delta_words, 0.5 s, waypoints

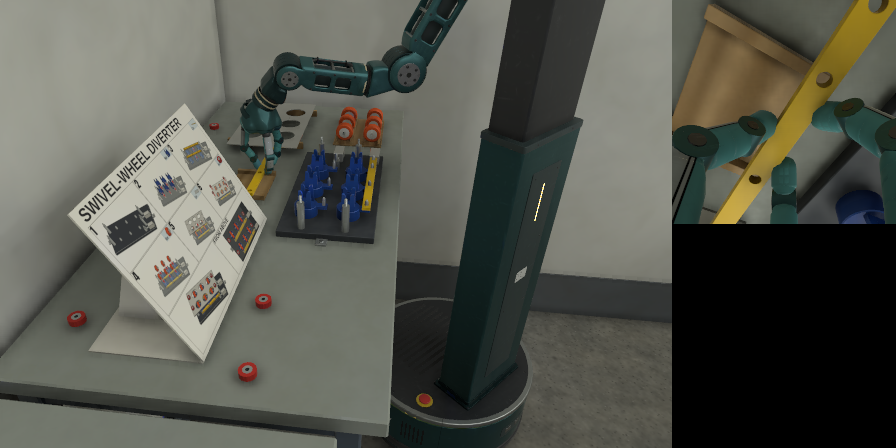R -173 577 1155, 0 100 0, 99 0 -13, 31, tips 0 -14 154, 25 14 153, -25 14 152. Base. Camera 632, 0 55 84, 100 -1 0

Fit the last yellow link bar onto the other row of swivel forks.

R right 6 up 33 near 1 tipaway 0 close 15t500523487i493496498m505497498 B500500500
